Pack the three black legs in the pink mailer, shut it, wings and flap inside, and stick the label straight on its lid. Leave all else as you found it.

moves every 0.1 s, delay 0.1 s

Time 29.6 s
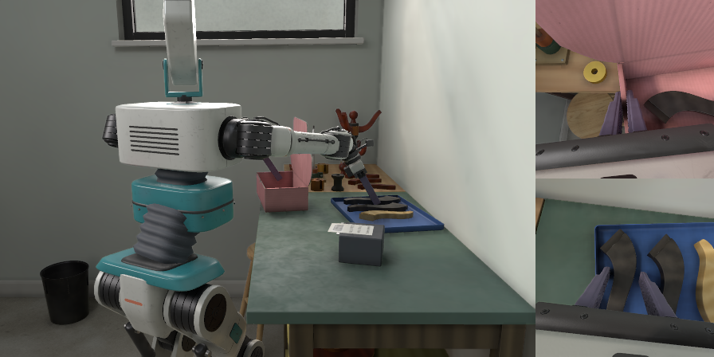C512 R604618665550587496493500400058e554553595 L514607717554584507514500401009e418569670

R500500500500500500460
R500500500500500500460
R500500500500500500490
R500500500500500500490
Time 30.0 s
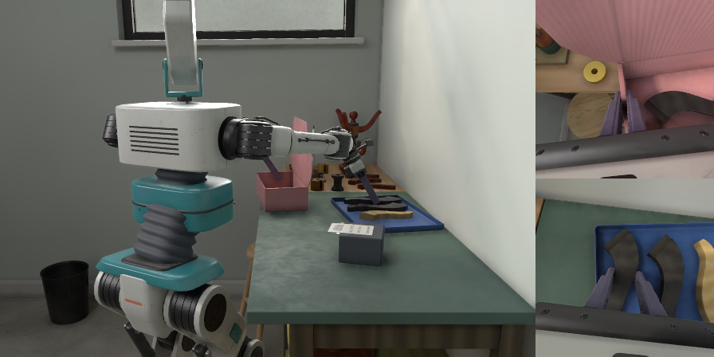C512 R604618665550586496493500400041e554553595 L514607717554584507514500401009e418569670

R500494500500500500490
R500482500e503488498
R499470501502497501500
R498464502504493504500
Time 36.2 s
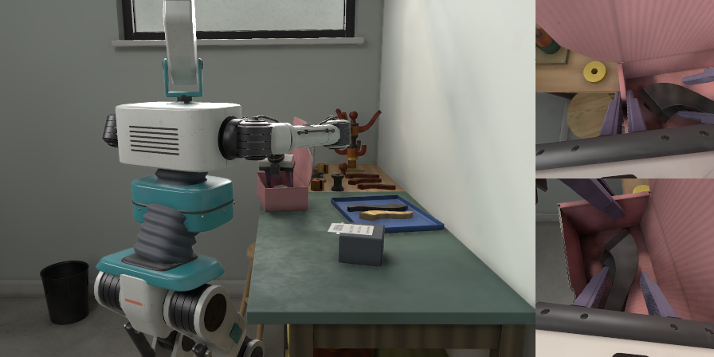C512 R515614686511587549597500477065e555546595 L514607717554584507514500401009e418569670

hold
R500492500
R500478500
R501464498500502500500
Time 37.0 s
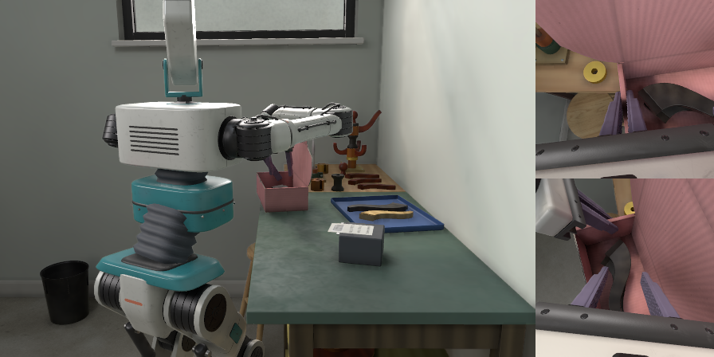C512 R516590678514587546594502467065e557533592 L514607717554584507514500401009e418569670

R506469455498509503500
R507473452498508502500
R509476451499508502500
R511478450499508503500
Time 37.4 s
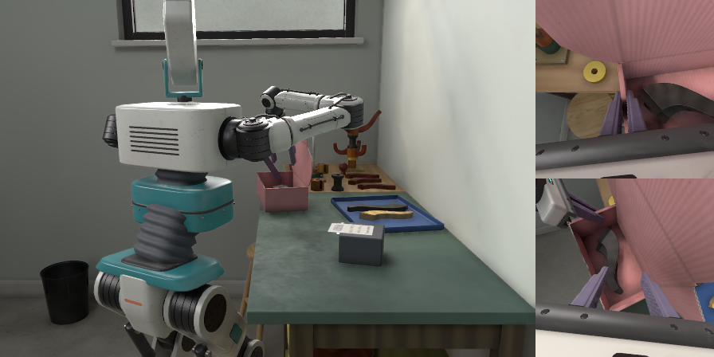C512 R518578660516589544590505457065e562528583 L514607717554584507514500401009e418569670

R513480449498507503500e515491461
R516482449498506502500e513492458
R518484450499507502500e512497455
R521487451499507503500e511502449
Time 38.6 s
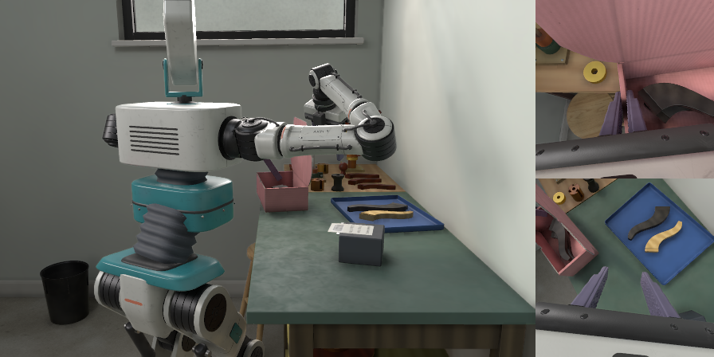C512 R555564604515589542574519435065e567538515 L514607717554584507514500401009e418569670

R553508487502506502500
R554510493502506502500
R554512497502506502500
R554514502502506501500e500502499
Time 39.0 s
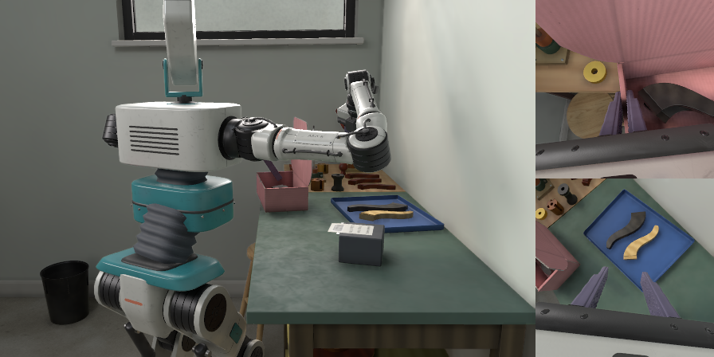C512 R581568599514588544566525429065e560542503 L514607717554584507514500401009e418569670

R553516508503507500500e504501506
R551519515502508500500
R547521521501509499500
R540523529500512498500
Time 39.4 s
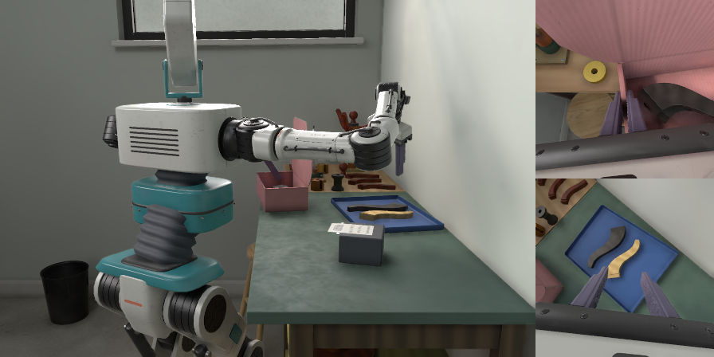C512 R601575603518588545559527424065e562542506 L514607717554584507514500401009e418569670

R529525538499515497500
R515525544498516495500e515494540
R501524547497517494500e514493546
R490523546496518493500e512494551
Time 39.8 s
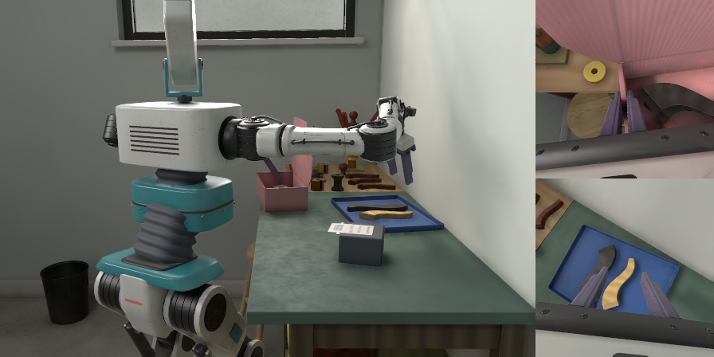C512 R612586618531588537542523412065e569541520 L514607717554584507514500401009e418569670

R484522543495518493500
R482519537494517493500
R481520531494517494500
R484520524494517494500
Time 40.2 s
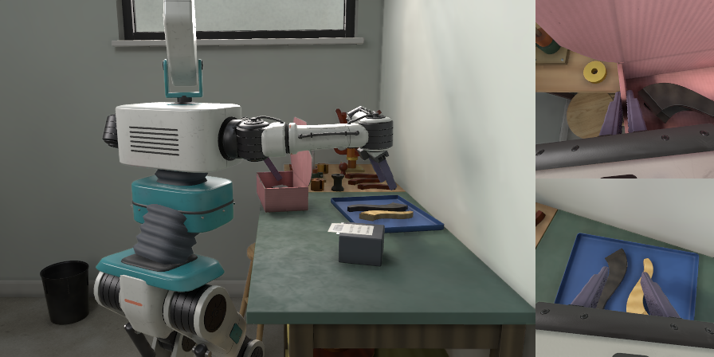C512 R605595635547586519519511402065e573539544 L514607717554584507514500401009e418569670

R487521518493517494500
R492519512494515495500
R497517506496511496500
R500511501498507497500
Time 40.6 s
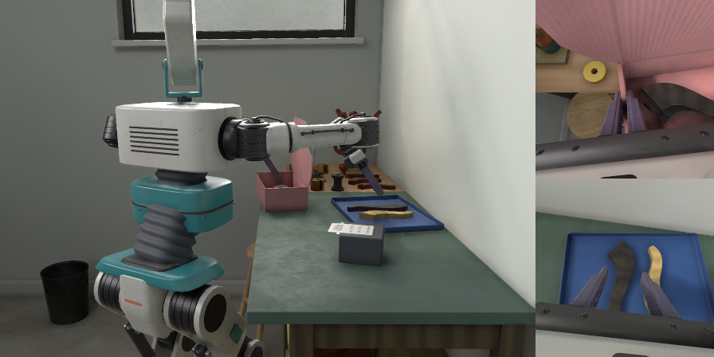C512 R600604642556583499495502400065e570541567 L514607717554584507514500401009e418569670

R500505500499503499500
hold
hold
R503509500
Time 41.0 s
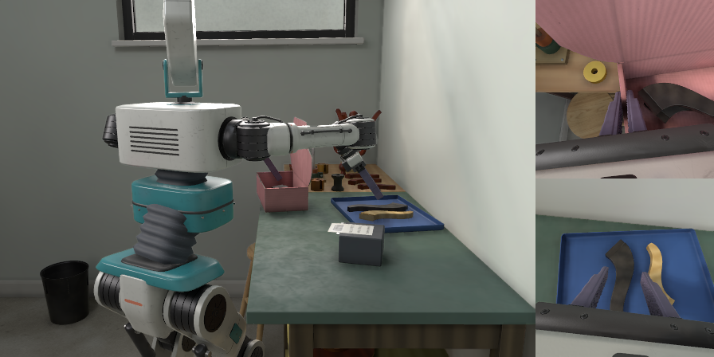C512 R600606642557582495491500400065e569542571 L514607717554584507514500401009e418569670

R505518500
R505522499
R505520499
R504517500
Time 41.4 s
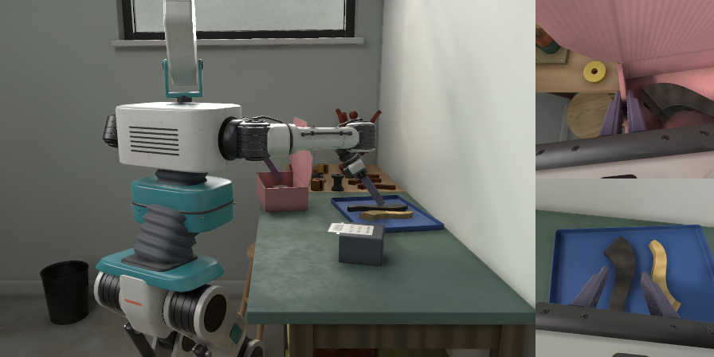C512 R603614642557582495491500400065e568546572 L514607717554584507514500401009e418569670

R503514500
R502508500e500500500
R501503500
hold
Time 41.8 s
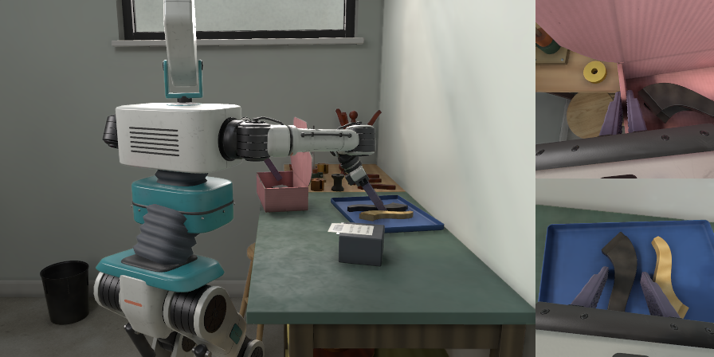C512 R604618642557582495491500400065e568547572 L514607717554584507514500401009e418569670

hold
R500500501500500500460
R500500500500500500460
R500500500500500500460
hold
R500500500500500500460
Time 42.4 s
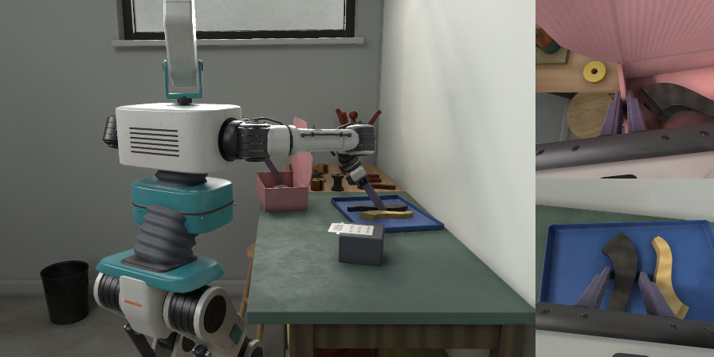C512 R604618642557582495491500400041e568547572 L514607717554584507514500401009e418569670

R500500500500500500490
R500498500500500500490
R500487500500500500490
R500475500501499500500
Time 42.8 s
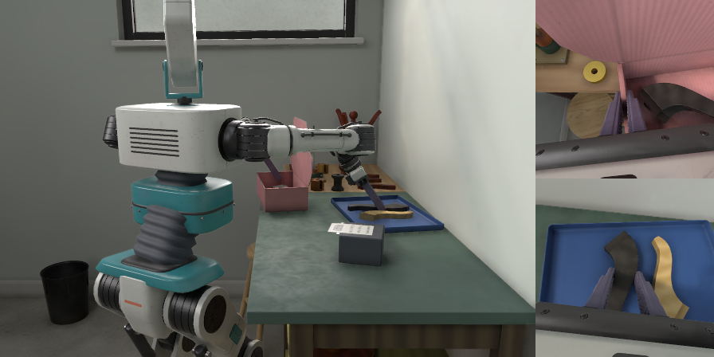C512 R603618642557582495491500400040e568547572 L514607717554584507514500401009e418569670

R497465498504496502500
R493459495508492503500
R487457488511490504500
R480458480511490505500e508488445
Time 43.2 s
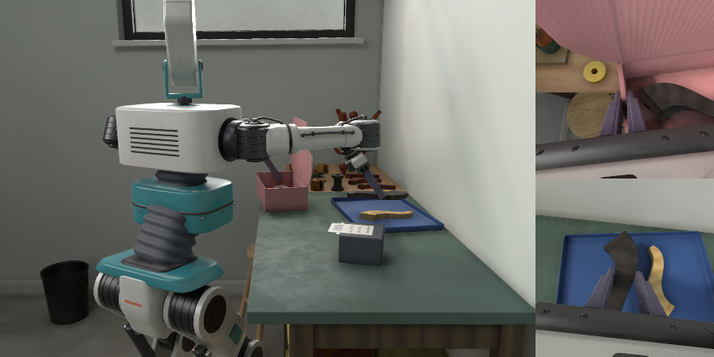C512 R602603641555583504498507400040e571542563 L514607717554584507514500401009e418569670

R474461475510490505500e504490444
R470464472509490504500
R467468471507490504500
R464469472505490505500
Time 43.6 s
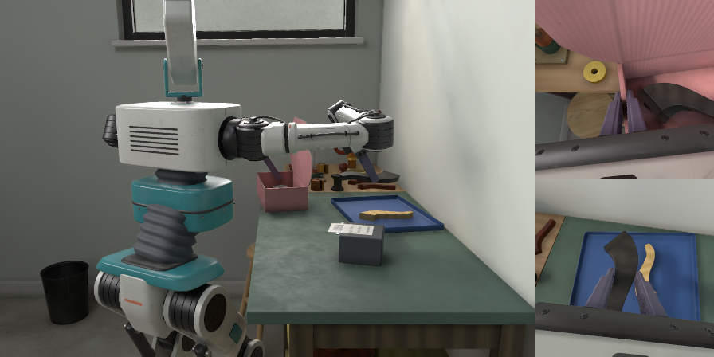C512 R589584629547584529514525404040e572538534 L514607717554584507514500401009e418569670

R461470474504490505500
R459471476504490504500
R456472480503490504500
R453473485501489505500
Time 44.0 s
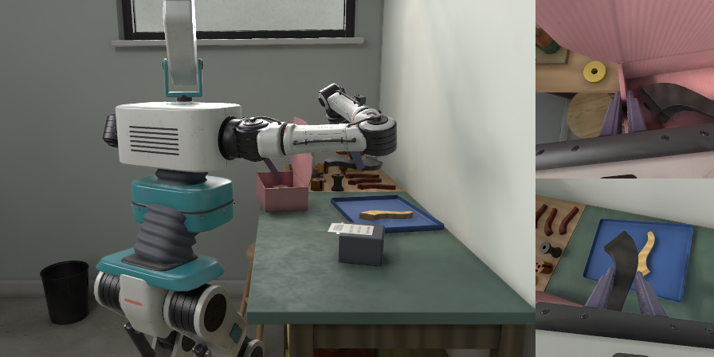C512 R574572619538583540526532409040e570538523 L514607717554584507514500401009e418569670

R451474491499488505500
R449474497498487504500
R447475504497487503500e505480527
R447478510497486502500
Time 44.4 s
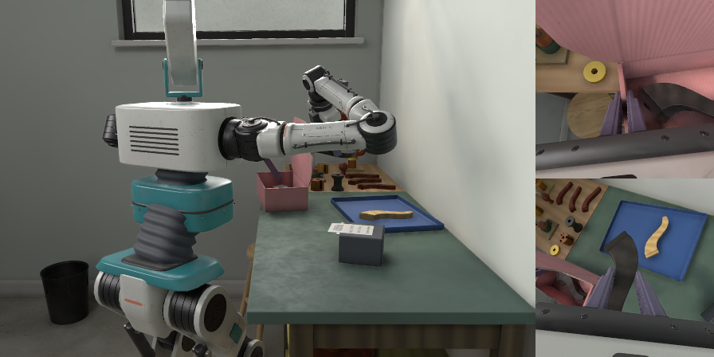C512 R550559615524585546541534416040e570532527 L514607717554584507514500401009e418569670

R448481516496485501500
R449486522495484501500
R452493530496483499500
R457500536497482496500
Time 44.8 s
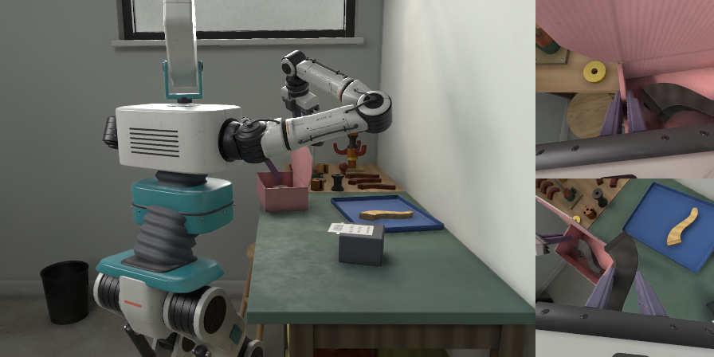C512 R531552621514588545557530423040e570523542 L514607717554584507514500401009e418569670

R466509541498483494500e490486549
R475517545500483493500e489494543
R484525546501484492500e491504537
R491529546502485491500e492510533
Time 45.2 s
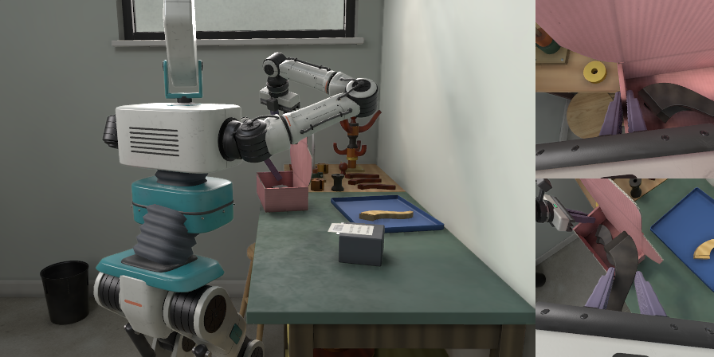C512 R514557640510589545579520442040e565518569 L514607717554584507514500401009e418569670

R496532546503486491500e493513529
R499534545503488492500e494515525
R501535544503489492500
R503535544504490492500
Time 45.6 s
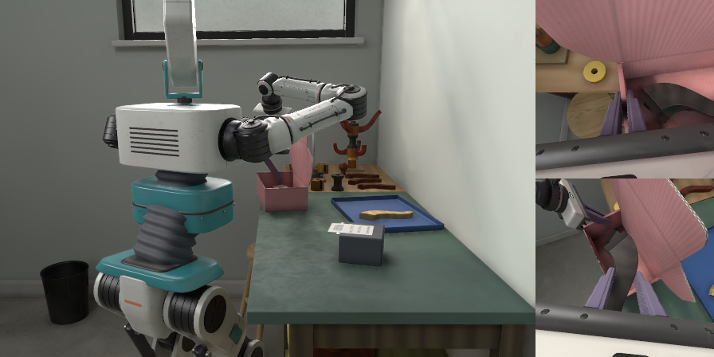C512 R512571660512586549591510460040e561524581 L514607717554584507514500401009e418569670

R504536544504491493500
R505535542503491494500
R504528534502493495500
R504520524502496497500
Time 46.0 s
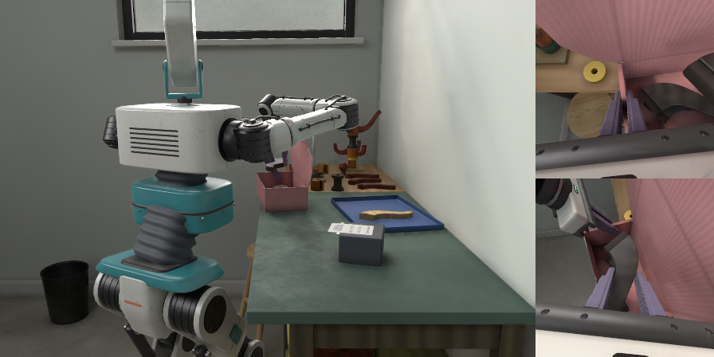C512 R513585677513583554596503472040e559531589 L514607717554584507514500401009e418569670

R504511513502498498500
hold
hold
hold
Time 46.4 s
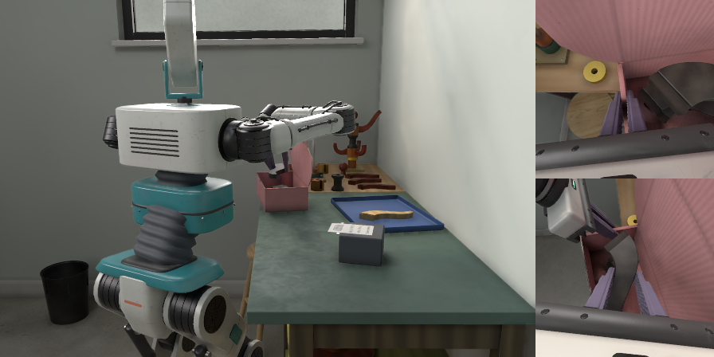C512 R514591683514582556597500476040e557534592 L514607717554584507514500401009e418569670

R501509499500497500500e503500496
R502519498500494500500
R503527498500495500500
R502531498500497500500
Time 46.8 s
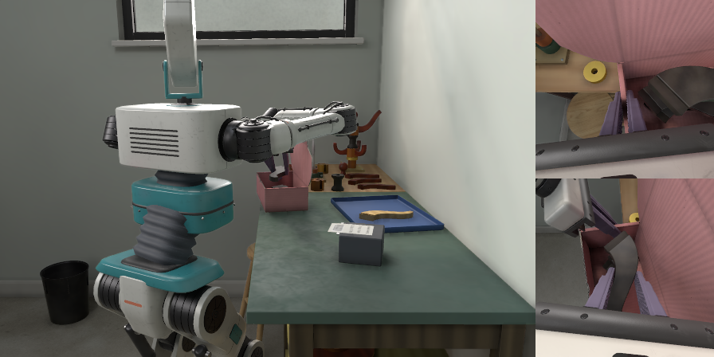C512 R515595683511582557598500480040e558535590 L514607717554584507514500401009e418569670

R500526499
R500519500
R500514500
R500510500
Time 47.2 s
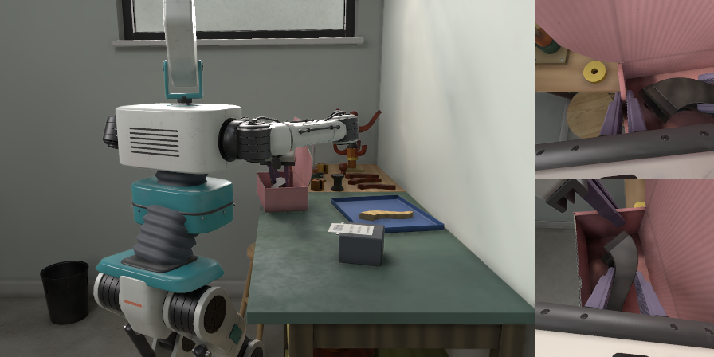C512 R515606682510582557599500483040e559542589 L514607717554584507514500401009e418569670

R500505500
hold
R500500500
hold
R500500500500500500524
hold
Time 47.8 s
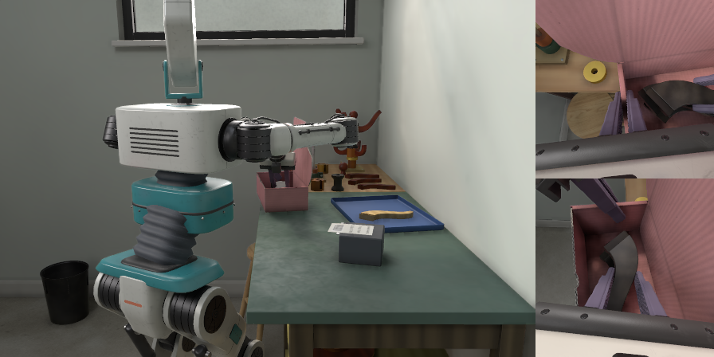C512 R515609682510582557599500483040e559543590 L514607717554584507514500401009e418569670

hold
hold
hold
hold
R500498500
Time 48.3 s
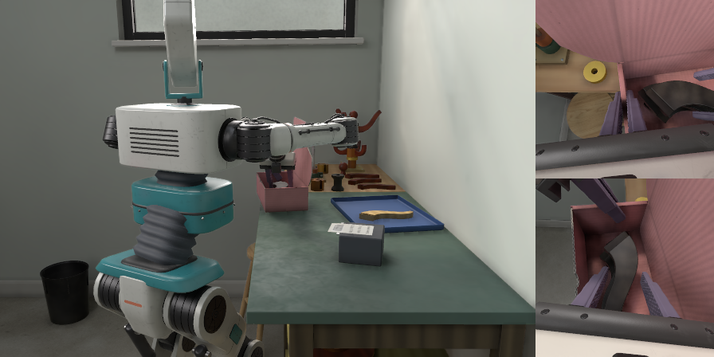C512 R515609682510582557599500483064e559543590 L514607717554584507514500401009e418569670

R500486500
R500471499e500483499
R499459493501497497500e502474494
R498453486502493493500
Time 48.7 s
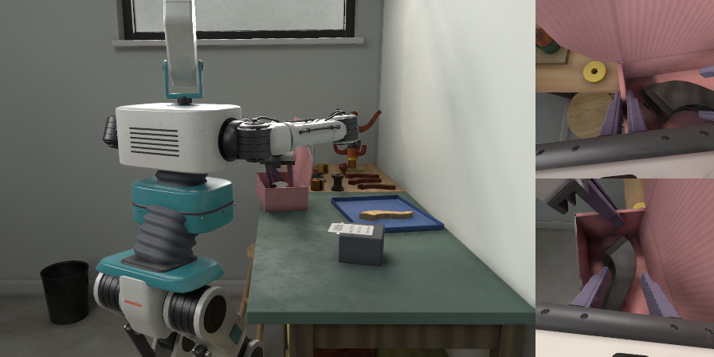C512 R515600682510581557599499483064e560536588 L514607717554584507514500401009e418569670

R497454477502493493500
R496456470501493494500
R498459466501493495500
R500461464502493496500
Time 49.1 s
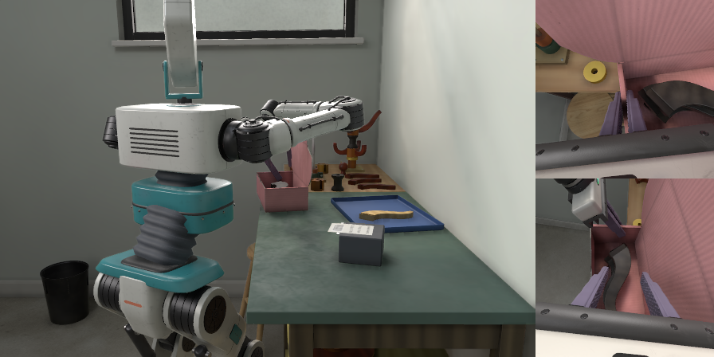C512 R513580671512578561599490494064e563527579 L514607717554584507514500401009e418569670

R502462462502492497500e512485463
R505462462502492498500e512488458
R512463465502491500500e512496451
R518464468502490503500e512505444
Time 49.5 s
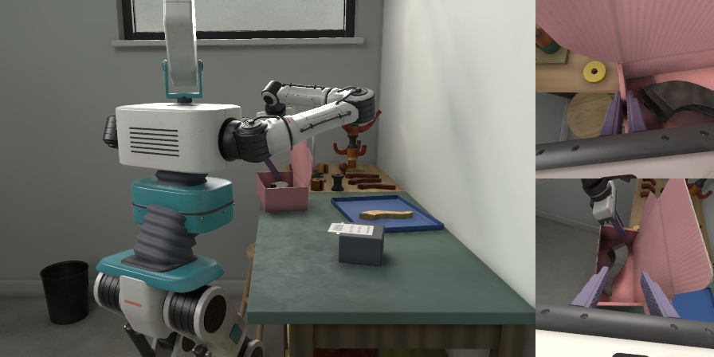C512 R515563654507575565599486506064e569523560 L514607717554584507514500401009e418569670

R525464472502488505500
R531466476502488506500
R536469480502488507500
R539471483503487507500
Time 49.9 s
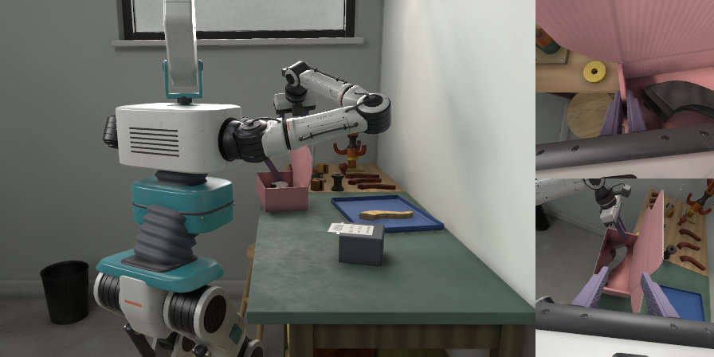C512 R525549643492573568598491520064e571527542 L514607717554584507514500401009e418569670

R542475484504487507500
R544478484504487507500
R545481484505487506500
R545485483506488505500
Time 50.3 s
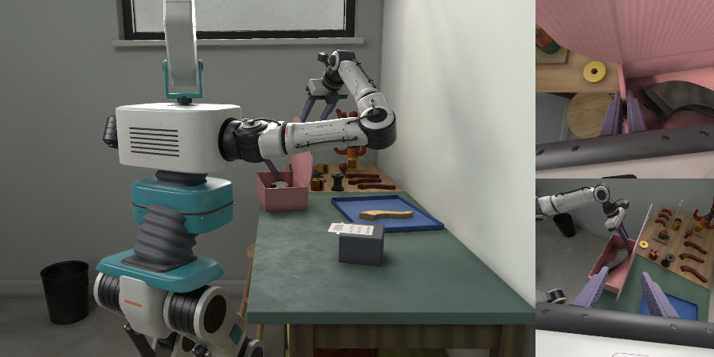C512 R543538636471568568592501539064e571534529 L514607717554584507514500401009e418569670

R546488481507488504500
R545491481508489504500
R539494483507491503500
R530497486506493501500e500498502
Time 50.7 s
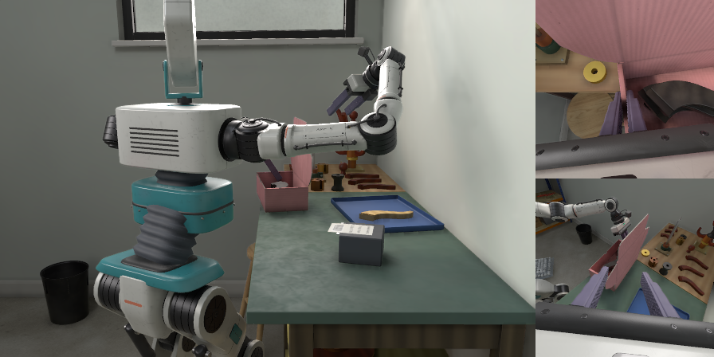C512 R565531626452556567582502557064e570537526 L514607717554584507514500401009e418569670

R515499493504496500500
R505499499
hold
hold
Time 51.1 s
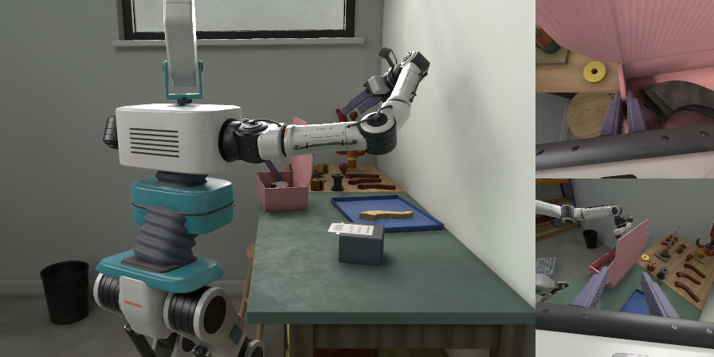C512 R571531624448552567579500561064e570536526 L514607717554584507514500401009e418569670

R500501500
L500501501
R500500499 B499500498
R501500499 L499501502 B499500497
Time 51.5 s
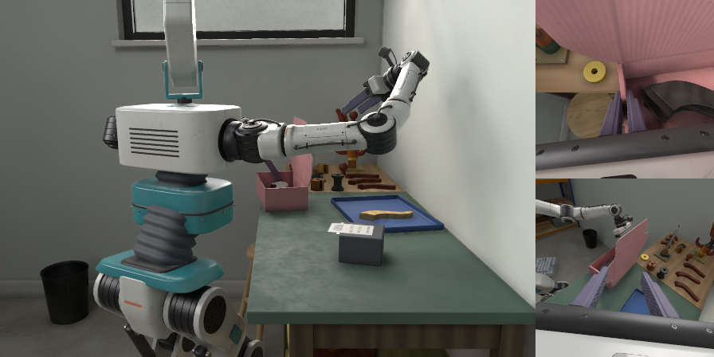C512 R571531623448552567579500561064e570536526 L514607717554584507514500401009e418569670

R501500498 L499501502 B499500496
R501501498 L499501503500499500500 B499500495
R501501498500501500500 L498501503 B498500494
R501500498 L497501504500499500500 B498500493
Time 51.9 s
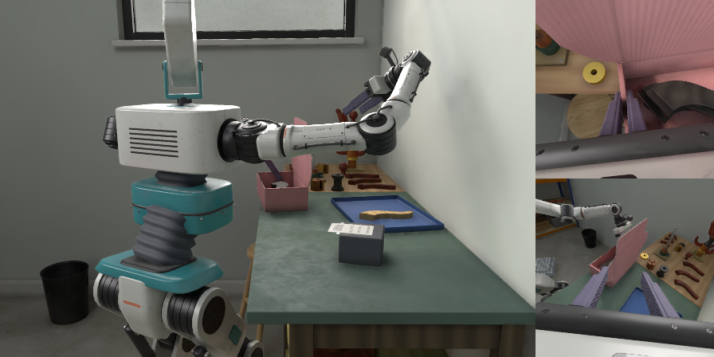C512 R571531620449553568580500560064e569537522 L515607717554584507513500401009e419569670

R501500498 L495501505500499500500 B498500492
R502500498 L494501506500498500500 B497500490
R502500497 L493501507500498500500 B497500489
R501500497500501500500 L493501507500498500500 B497500489
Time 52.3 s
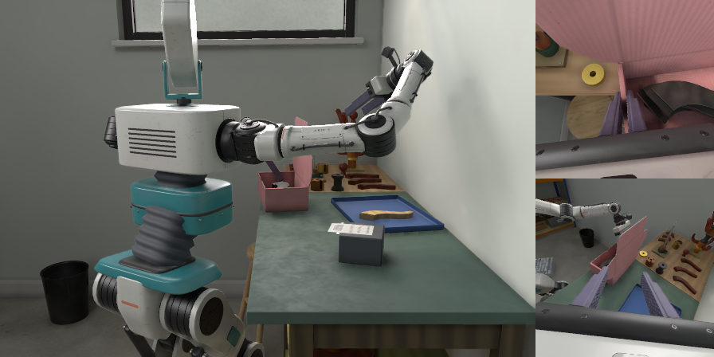C512 R573531615452553570582500557064e567537517 L516607716554584507512500401009e420570670

R501500498 L492501509499498500500 B497500488
R501500498 L490501510500497500500 B496500487
R502500498 L489501511500497500500 B496500485
R501500498 L489501511500497500500 B496500485
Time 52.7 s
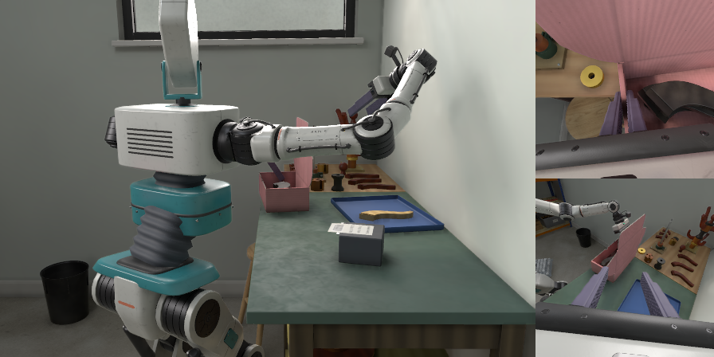C512 R574531608455553572585500553064e565537511 L517607716554584506512500401009e420570670

R501501498 L489501511500497500500 B495500484
R500501498500501500500 L486501513500496500500 B495500483
R501500498 L486501513500496500500 B495500482
R501500499 L485501514500496500500 B495500482
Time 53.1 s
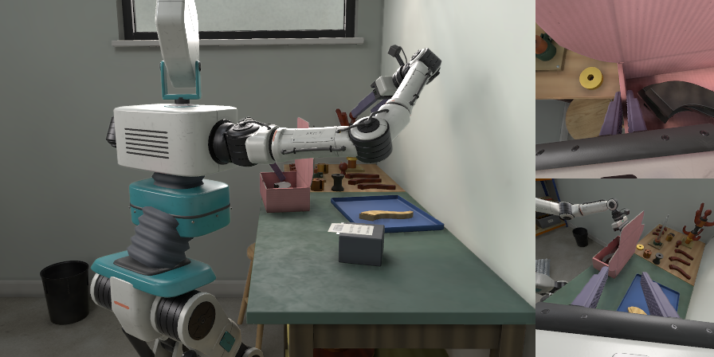C512 R576531597460552575588500548064e560537500 L518607715554584506511500401009e421571671

R500500499 L485501515500496500500 B495500481
R500500498 L484501516500496500500 B494500480
L484501516500496500500 B494500479
R501500498500501500500 L482501516500496500500 B494500479
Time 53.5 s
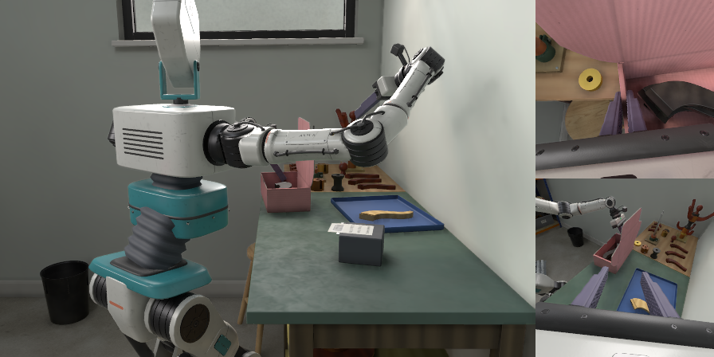C512 R576531586464553577591500542064e554537490 L519607715554584506511500401009e421571671

L481501517500495500500 B494500478
L480501518500495500500 B494501478
R500500499 L481501518500495500500 B494501477
L480501518500495501500 B493500477
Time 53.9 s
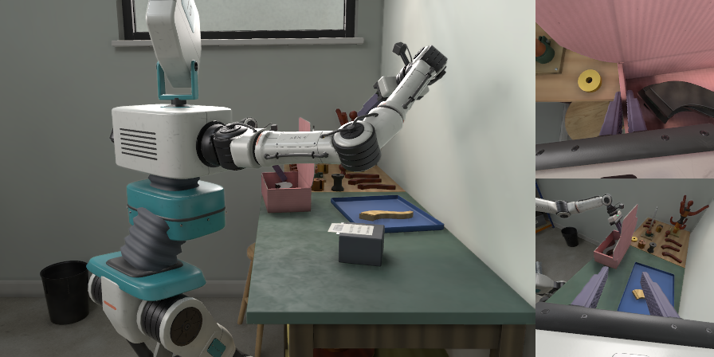C512 R576531574470552580594500535064e547538480 L519607714555584506510500401009e422572672

R501501498 L480501518500495501500 B493500476
L479501518500495501500 B493500476
L478501520500495500500 B493500476
R500500500 L477501520500495500500 B493500476
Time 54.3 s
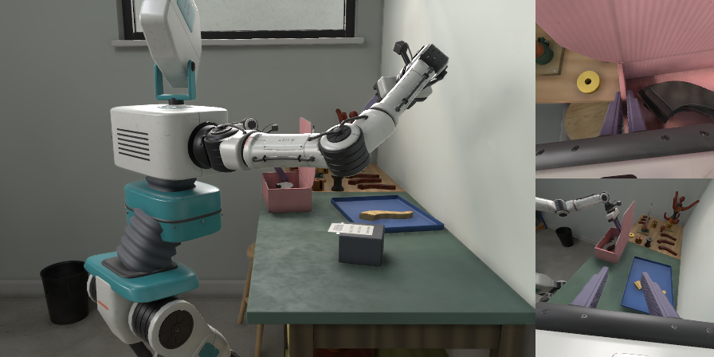C512 R575531562475552581596500529064e541538471 L520607714554584506510500401009e422573673

L477501520500495500500 B494500475
L477501520499495500500e483498506 B493500475
L478501520499495501500 B493500475
L478502520500494501500 B493500475
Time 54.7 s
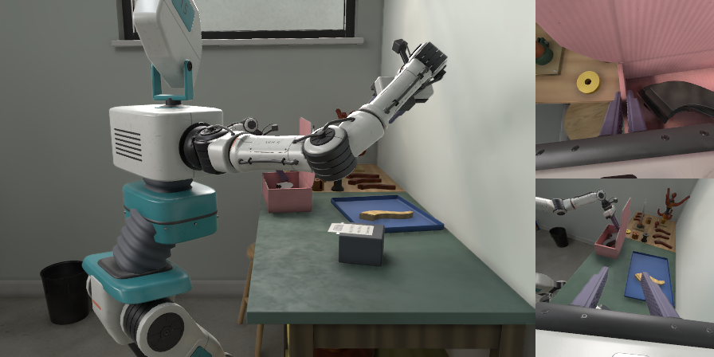C512 R574531548481552583598500522064e532538461 L520607714555584505510500400009e422573673

L477502520500494501500 B493500475
L477502521500495501500 B493500476
L476502521500495501500 B493501476
L476502521500495501500 B493501476
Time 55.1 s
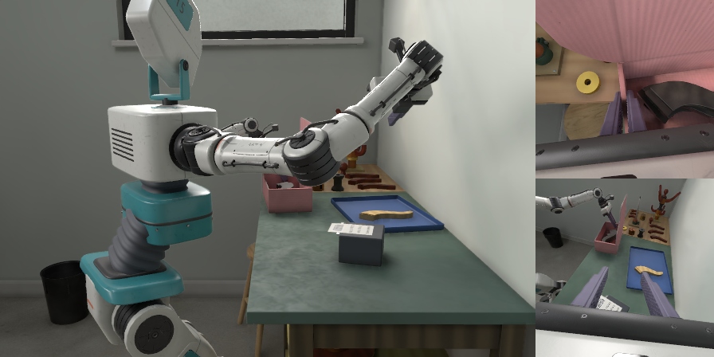C512 R570531535488552584599500514064e523538451 L520607714555584505510500401009e422573674

L476502521500495501500 B493500476
L476502520500494501500 B494500476
L476502520500494501500 B494500476
L477502520500495501500 B493500477
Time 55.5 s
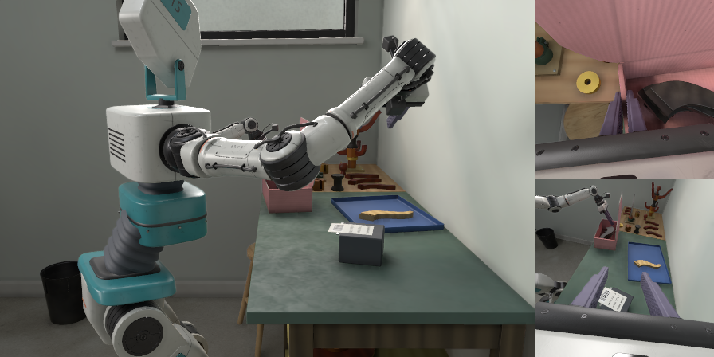C512 R567531523494552585600500507064e513538443 L520607714555584505510500401009e421573675

R500500501 L477502520500495501500 B493500477
R500500502 L477502520500495501500 B494500478
L477502519500495501500 B494500478
R501500502 L477502519500495501500 B494500479
